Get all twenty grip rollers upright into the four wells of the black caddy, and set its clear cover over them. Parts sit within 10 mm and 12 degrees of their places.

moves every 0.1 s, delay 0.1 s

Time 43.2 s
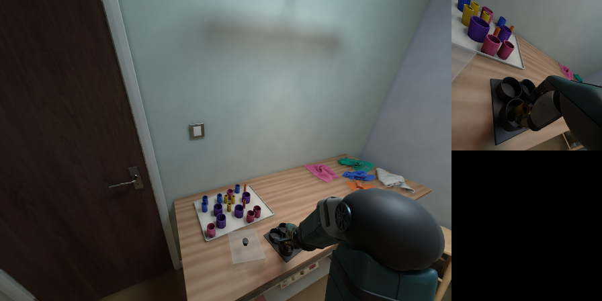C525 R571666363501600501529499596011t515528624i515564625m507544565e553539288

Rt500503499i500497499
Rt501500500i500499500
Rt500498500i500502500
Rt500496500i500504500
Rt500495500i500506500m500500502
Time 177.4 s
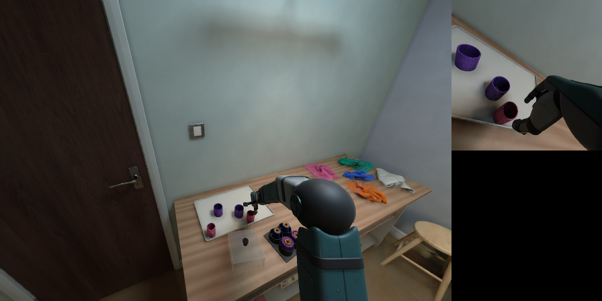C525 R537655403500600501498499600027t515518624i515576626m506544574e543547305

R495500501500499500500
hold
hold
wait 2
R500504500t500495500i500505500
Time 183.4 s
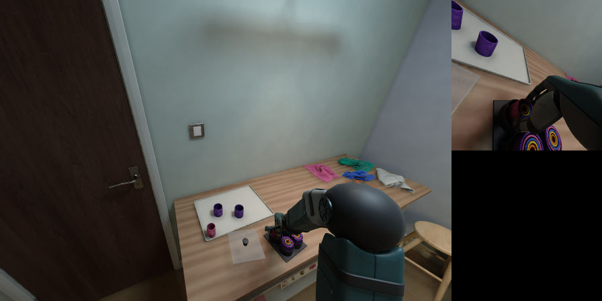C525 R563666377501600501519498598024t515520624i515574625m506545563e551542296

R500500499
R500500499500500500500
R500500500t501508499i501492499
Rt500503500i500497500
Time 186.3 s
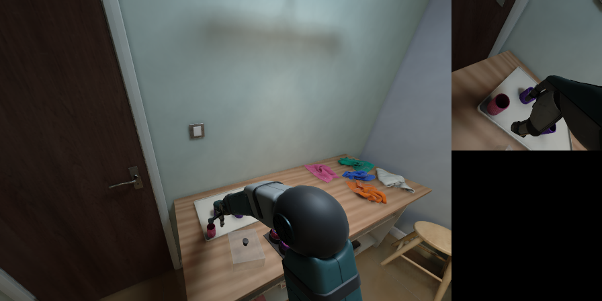C525 R487651383500600502460499592034t515513624i515581626m506543574e529543295

R477510500500497501500
R489507500
hold
hold
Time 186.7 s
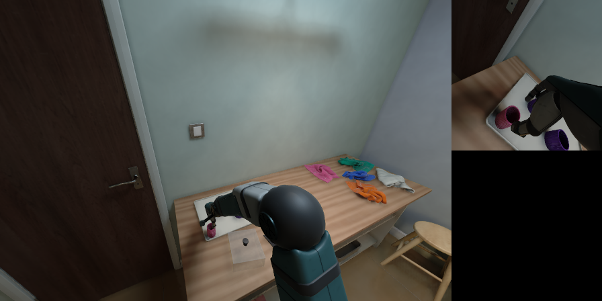C525 R481654383499600501458498591034t515513624i515581626m506543574e526545297

hold
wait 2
R500508500
R500516499500499500500
R499522500
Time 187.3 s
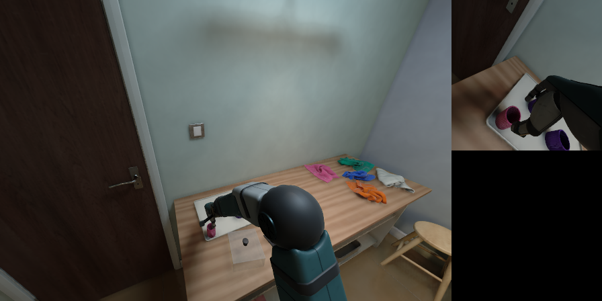C525 R481656383499600501458498591034t515513624i515581626m506543574e525545298

R499524500
R500520500500500500500
R501513500
hold
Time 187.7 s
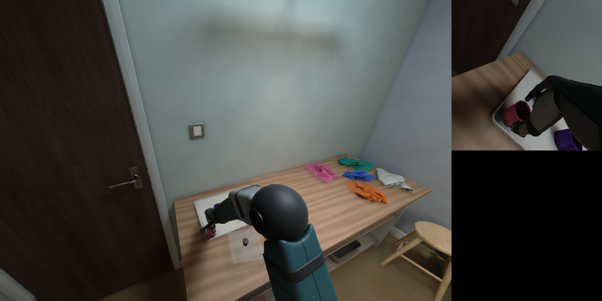C525 R481665383499600501457499590034t515513624i515581626m506543574e523549303

R500501499
hold
R500500500
Rt500505500i500495500
hold
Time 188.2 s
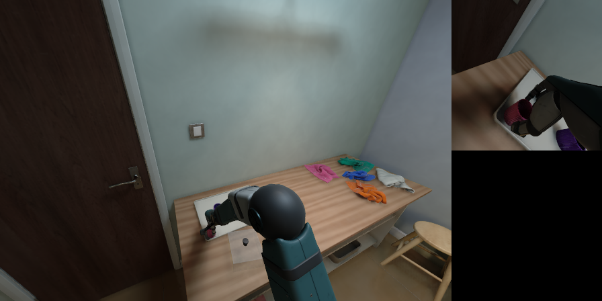C525 R481666383499600502457498590034t515513624i515581626m506543574e522549304

Rt500505500i500495500
Rt500504500i500495500
Rt500504500i500494500
Rt500499500i500499500
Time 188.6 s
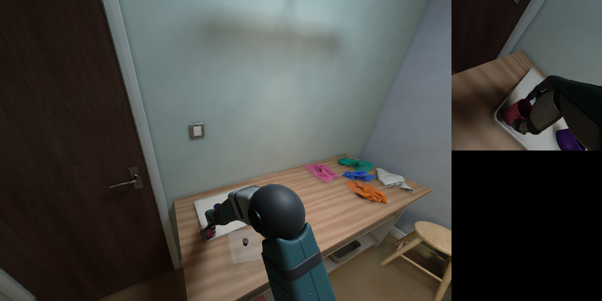C525 R481666383499600502457498590026t515518625i515575626m506543574e522549304

Rt500504499i500496499m500500499
Rt500508498i501492498m500500497
R500499500t501511498i501490498
R500492500m500500497
R500481500t501511499i501490499m500500497
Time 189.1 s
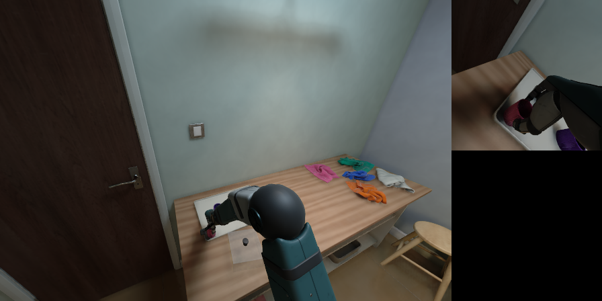C525 R481666383499600501457499590024t515519624i515573625m506543572e523549303

R500466500m500500497
R502454500i501490498m500500497
R511452500500502500500
R523458500500505500500t500510498i501489498m500500497
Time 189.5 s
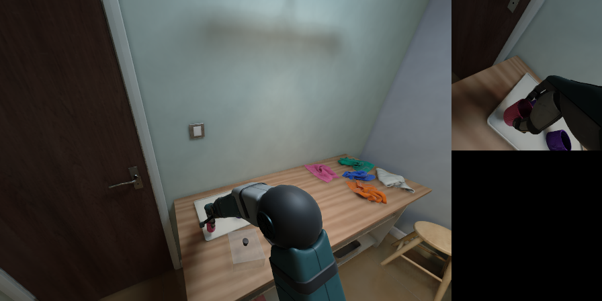C525 R481653383499600502457498590024t516520624i515573626m506544568e526544296

R538473501500508500500
R550488502500510500500i501490498m500500497
R556496502499511499500
R558499502499511499500
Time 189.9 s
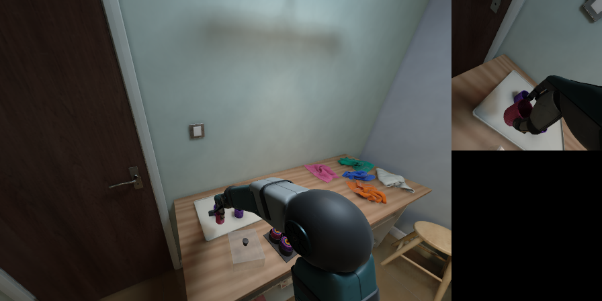C525 R499641383499600502469498595024t515519624i515573625m506544565e535538286

R559500502500512500500m500501499
R559501502500513500500
R560501502500513499500
R560501502500512499500
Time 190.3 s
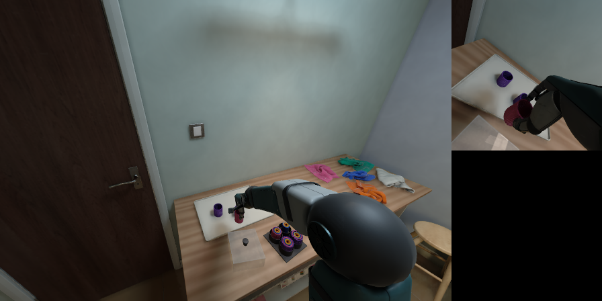C525 R519640383499600502485498599024t515519624i515573625m506544563e539537284

R560500502500513499500
R560500502500513500500
R560500502500513499500
R560501502500513499500
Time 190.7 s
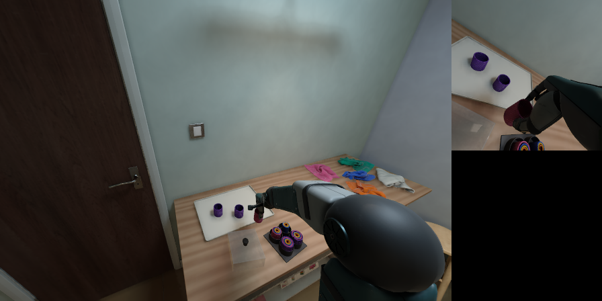C525 R546640384500600501506499600025t515519624i515573625m506545563e545537283

R560502501500513499500
R558503501500512499500
R549506501500510499500
R538510501500507499500
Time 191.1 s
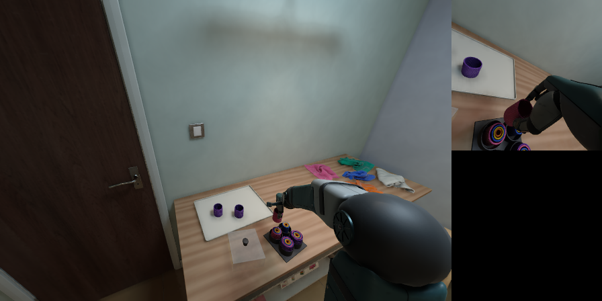C525 R566641384500600501521499598025t515519624i515573625m506545563e549537285

R523510500500504499500
R512508499
R505504499500501500500
hold
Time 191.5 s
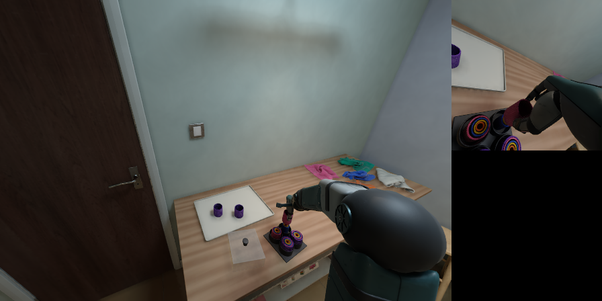C525 R577645385501600501528499596025t515519624i515573625m506545563e552539288

R501500500
hold
hold
R500507500
R500514501
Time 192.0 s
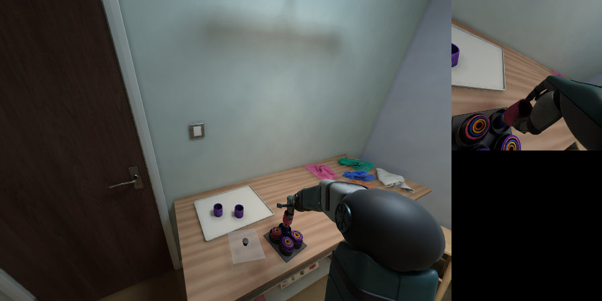C525 R577645385500600501529499596025t515519624i515573625m506545563e553539288

R500517501
R500517500500499500500
R499520500
R499524500
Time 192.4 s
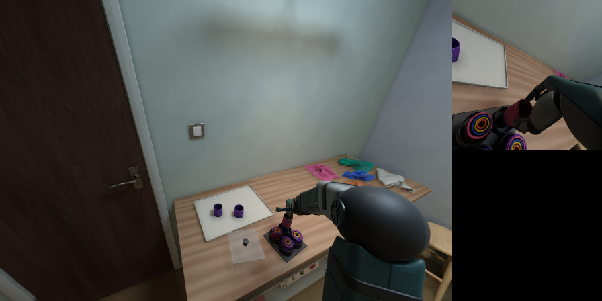C525 R577653385501600501528499596025t515519624i515573625m506545563e554541294

R500527500500500500500
R500526500
R500520500
R500513500
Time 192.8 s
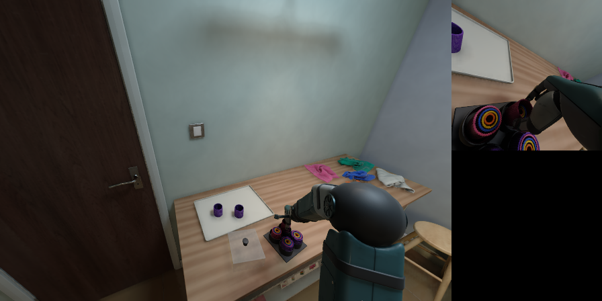C525 R577663385501600501528499596025t515519624i515573625m506545563e556545300

R500506500
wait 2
Rt500508499i501492499
Rt500503500i500497500
Rt500499500i500501500
Rt500497500i500503500
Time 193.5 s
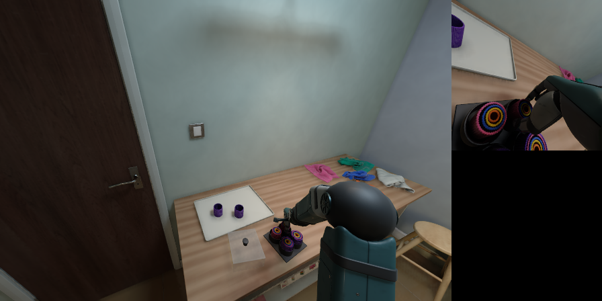C525 R577666385501600501528499596026t515518625i515574626m506545563e556546301

Rt500495500i500505500
Rt500494500i500506500m500499505
Rt500496500m500500506
Ri500502500m500500506
R500499500m500500506
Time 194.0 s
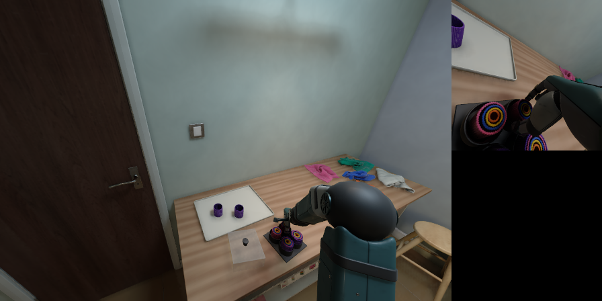C525 R577666385501600501528499596035t515513624i515581625m506544568e556546301

R500492500
R498483501500499500500m500500503
R486476506500497500500
R473475513500494500500m500500501
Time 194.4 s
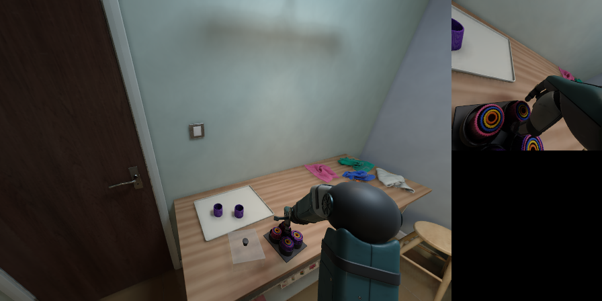C525 R577662385501600501528499596035t515512624i515581625m506544573e556544299

R460482520500491500500t500501500
R452491523500489500500
R449498525500489500500
R448500525500489500500
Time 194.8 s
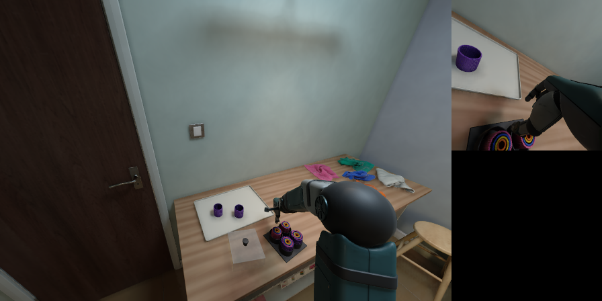C525 R562655392501600501516499599035t515513624i515581625m506544574e550543298

R447501525500490500500
R447500525500490501500
R448500525501490501500
R449500523501491500500
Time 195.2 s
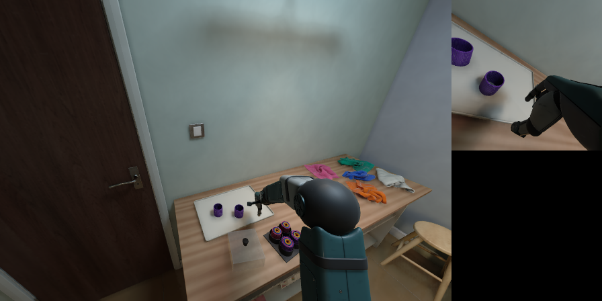C525 R538655405500600501498499600034t515513624i515581625m506544574e542548307

R457500519501493500500
R466500515500495501500
R477500510500497501500
R487500505501498500500
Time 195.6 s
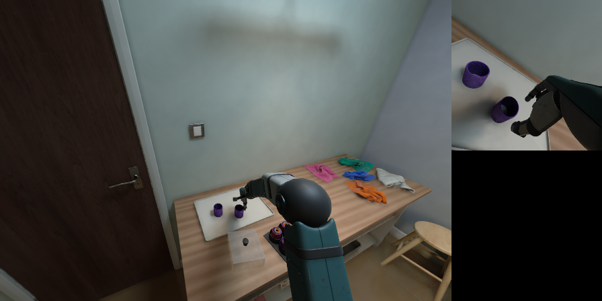C525 R522655412500600501488499599034t515513624i515581625m506544574e537552312

R495499502501499500500
hold
R499500500
hold
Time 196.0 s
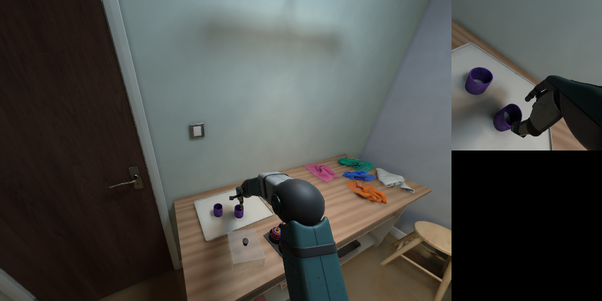C525 R520655413500600502487498599034t515513624i515581625m506544574e537553312

hold
hold
R500505500t500495500i500505500
R500510500
R499514500
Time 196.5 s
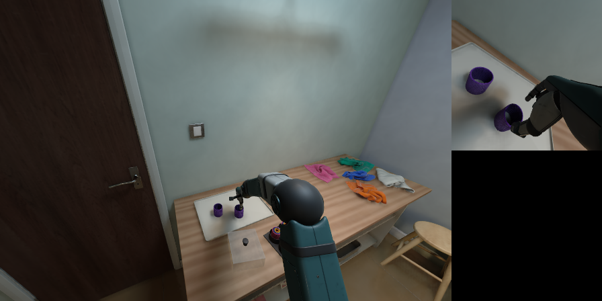C525 R520657413500600502487498599040t515510624i515584626m506544574e537553313

R499515499
R499517499
R500518500
R500514501
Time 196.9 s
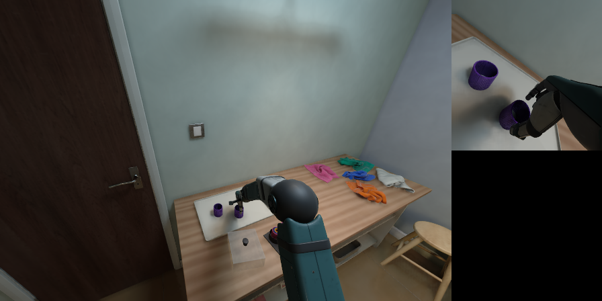C525 R519664413500600502487498599041t515508624i515585625m506544574e536556316

R500509500
R500504500
hold
hold
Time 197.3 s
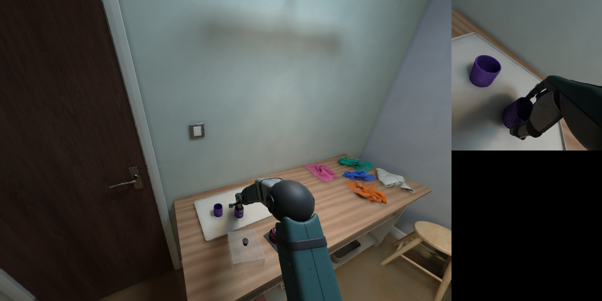C525 R519666413500600502487498599041t515508624i515585625m506544574e536557318

Rt500505500i500495500
hold
Rt500505500i500495500
Rt500504500i500495500
Ri500495500
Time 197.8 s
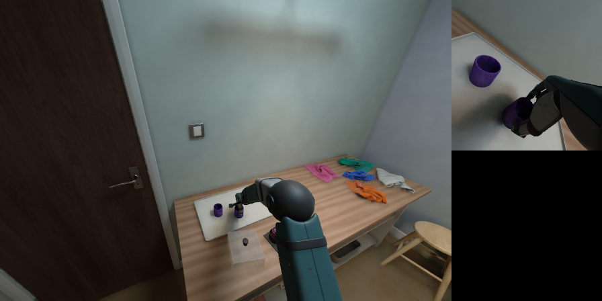C525 R519666413500600502487498599034t515513624i515580625m506544574e536557318

Rt500499500i500499500
Rt501504500i501496500m500500499
Rt501509499i501492499m500500497
R500499500t501511499i501490499
R500493500m500500497
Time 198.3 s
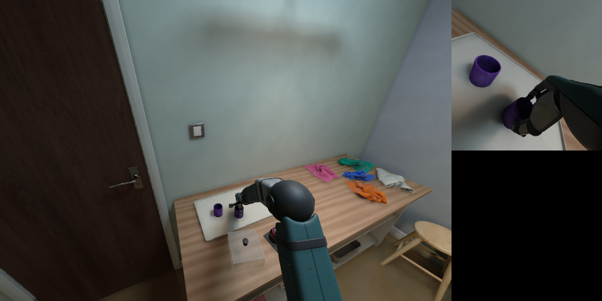C525 R519666413500600502487498599032t515514624i515578625m506544572e536557317

R500484500t501512499i501488499m500500497
R500471499m500500497
R502461498i501489498m500500497
R511460491500501500500
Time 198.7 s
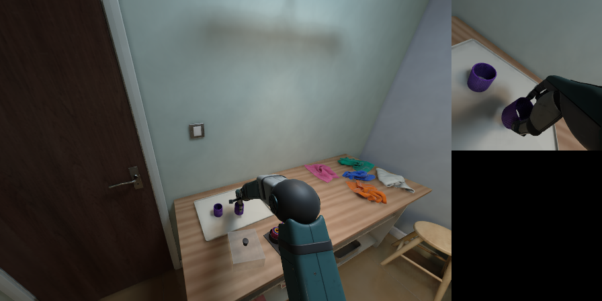C525 R519657413500600502487498599031t515514625i515577626m506544568e536554314

R521466483500503500500m500500497
R531479475499505500500
R537490470499507500500m500500497
R540497468500508500500
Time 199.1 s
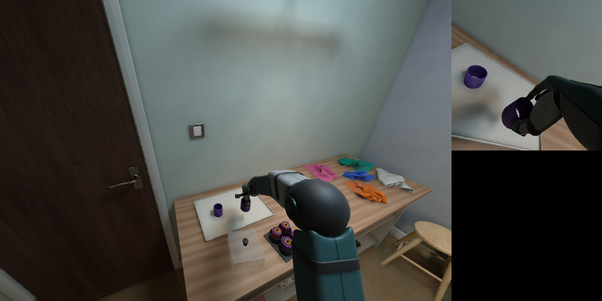C525 R529645405500600502493498600031t515514625i515577625m506544565e540546303

R541500467500508500500
R541500468499508500500m500501499
R540500468499508500500
R540500468499509500500
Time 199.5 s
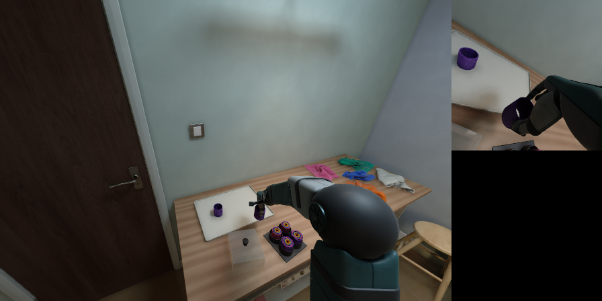C525 R545645391500600502505498600032t515514625i515577625m506544563e545540292

R539500470500509499500
R533500476500507499500
R525500481499506499500
R517500488499504500500
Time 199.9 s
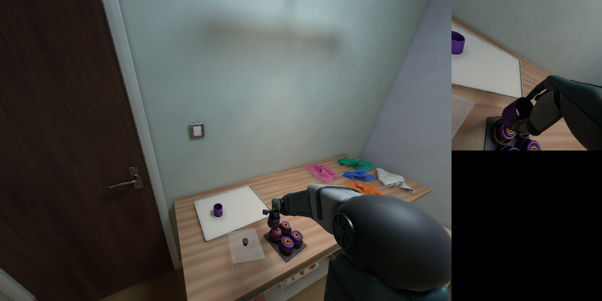C525 R559645379500600502516498599032t515514625i515577625m506545563e547537283

R510501493
hold
hold
R501499500500500500500
hold
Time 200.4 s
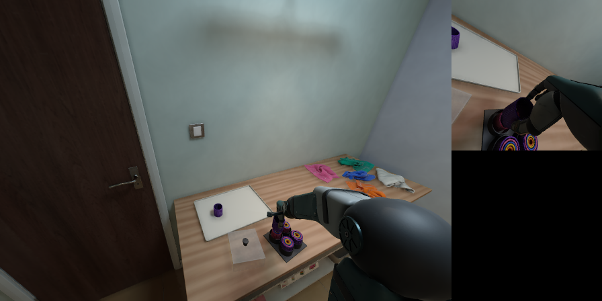C525 R563645377500600501519499598032t515514625i515577625m506545563e548536281

hold
hold
R501507501
R500514501499500500500
R500517500
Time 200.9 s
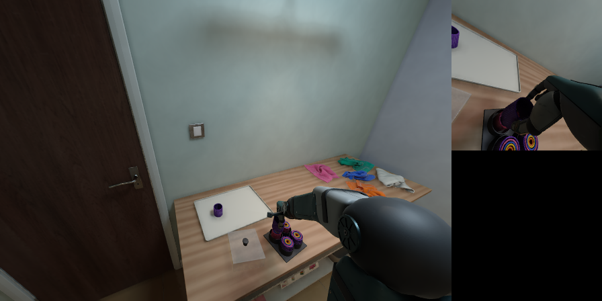C525 R563647377500600501519499598032t515514625i515577625m506545563e548536282

R500517500
R500520500
R500524500
R500527500
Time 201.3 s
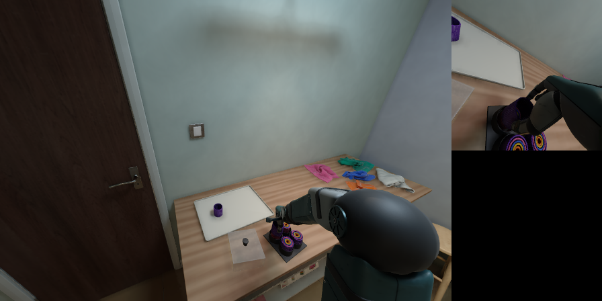C525 R563657377500600500519500598032t515514625i515577625m506545563e550539289

R500527500
R500521500
R500512500
R500505500
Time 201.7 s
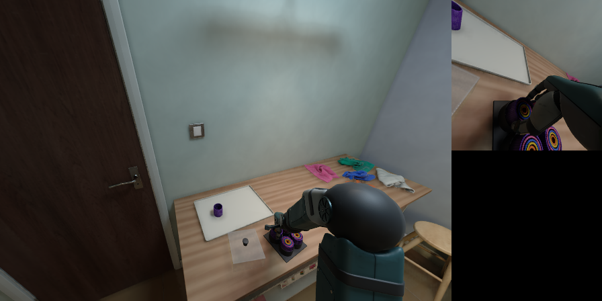C525 R563665377500600500519500598032t515514625i515577625m506545563e551542295

hold
R500500500
hold
Rt500509499i500492499
Rt500503500i500497500
Rt500499500i500501500
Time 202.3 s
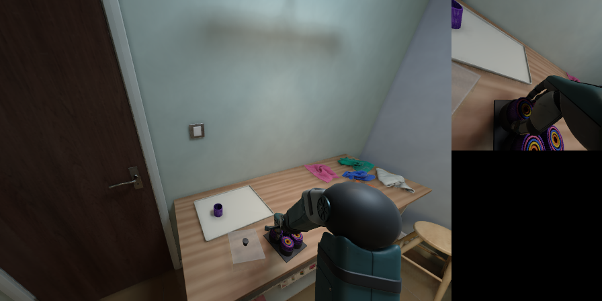C525 R563666377500600500519499598032t515514625i515577625m506545563e551542296

Rt500497500i500503500
Rt500495500i500505500
Rt500494500i500507500m500499505
Rt500496500i500505500m500498507
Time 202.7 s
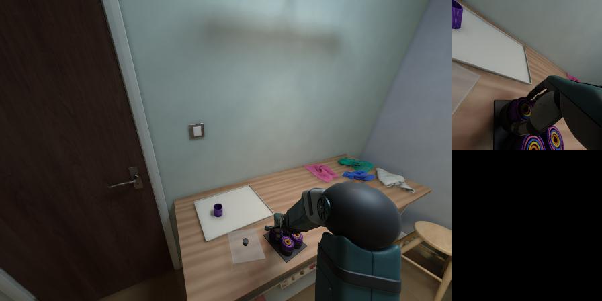C525 R563666377500600500519499598037t515511625i515581625m506545563e551542296

Rt500499500i500502500m500498507
R500499500m500500506
R500492500m500501504
R498484501500499500500m500501503
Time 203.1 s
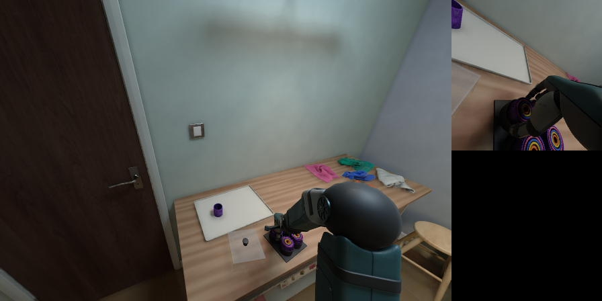C525 R563666377500600500519499598041t515508625i515586625m506543571e551542296

R488477506500497500500
R476474512500494500500
R464481519500491500500
R455491523500489500500
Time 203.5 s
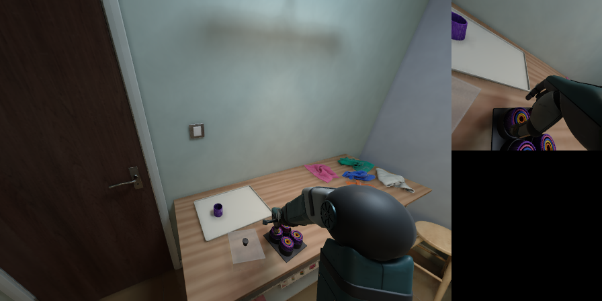C525 R558657380500600501514499599042t515508625i515585625m506544574e548540291

R451498525500489500500
R450500525500489500500
R449500525501490501500
R449500524501490501500
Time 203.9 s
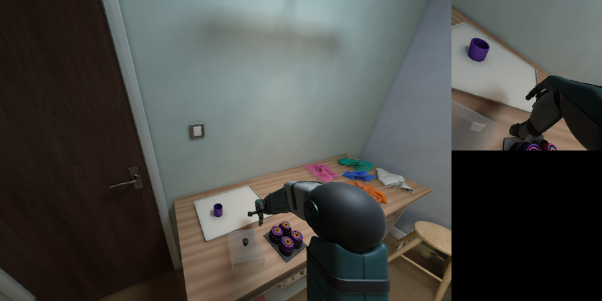C525 R537655391501600500496500600042t515508625i515585625m506544574e542543298

R450500524501491501500
R449500524500491501500
R449501525500491501500
R450501524501492500500
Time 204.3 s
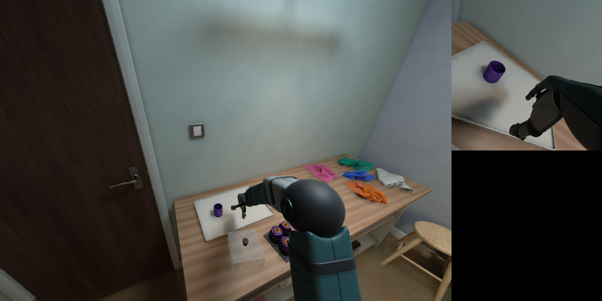C525 R519655401500600501485499599042t515508625i515585625m506544574e537547304

R451500523501493501500
R453499522501493501500
R460500519501494500500
R469500515500496500500
